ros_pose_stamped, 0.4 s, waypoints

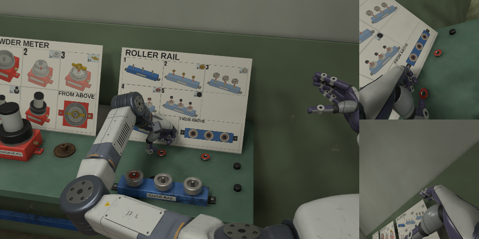R 499 -33 1180, 38 92 4, 87 -38 31, 96, tips 15 -12 123, 21 106 124, 4 106 125, -13 107 122, -28 104 102. L 625 351 903, 0 0 -100, -64 77 0, 25, tips 16 -19 106, 17 -75 108, 6 -44 74, -10 -40 66, -21 -39 60. Base. Camera -279 346 1640, 82 -4 -57, -4 -100 2
right_pose: {position: {x: 0.4988, y: -0.0325, z: 1.1795}, orientation: {x: -0.509, y: -0.470, z: -0.655, w: 0.302}}
right_gripper: {position: 0.0960}
right_thumb: {thumb_x: 0.0149, thumb_y: -0.0120, thumb_z: 0.1231}
right_index: {index_x: 0.0211, index_y: 0.1056, index_z: 0.1242}
right_middle: {middle_x: 0.0039, middle_y: 0.1063, middle_z: 0.1253}
right_ring: {ring_x: -0.0126, ring_y: 0.1067, ring_z: 0.1216}
right_little: {little_x: -0.0281, little_y: 0.1044, little_z: 0.1022}
left_pose: {position: {x: 0.6250, y: 0.3511, z: 0.9029}, orientation: {x: 0.339, y: -0.941, z: -0.001, w: 0.001}}
left_gripper: {position: 0.0251}
left_thumb: {thumb_x: 0.0164, thumb_y: -0.0190, thumb_z: 0.1063}
left_index: {index_x: 0.0165, index_y: -0.0748, index_z: 0.1075}
left_middle: {middle_x: 0.0061, middle_y: -0.0436, middle_z: 0.0743}
left_ring: {ring_x: -0.0099, ring_y: -0.0404, ring_z: 0.0662}
left_little: {little_x: -0.0213, little_y: -0.0390, little_z: 0.0596}
base: {forward: 0.0000, left: 0.0000, turn_left: 0.000}

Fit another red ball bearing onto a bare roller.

right_pose: {position: {x: 0.4987, y: -0.0325, z: 1.1795}, orientation: {x: -0.509, y: -0.470, z: -0.654, w: 0.302}}
left_pose: {position: {x: 0.6235, y: 0.3515, z: 0.8754}, orientation: {x: 0.340, y: -0.941, z: -0.001, w: 0.000}}
left_thumb: {thumb_x: 0.0167, thumb_y: -0.0190, thumb_z: 0.1062}
left_index: {index_x: 0.0166, index_y: -0.0747, index_z: 0.1075}
left_middle: {middle_x: 0.0063, middle_y: -0.0436, middle_z: 0.0750}
left_ring: {ring_x: -0.0107, ring_y: -0.0404, ring_z: 0.0662}
left_little: {little_x: -0.0206, little_y: -0.0386, little_z: 0.0592}
base: {forward: 0.0000, left: 0.0001, turn_left: 0.000}
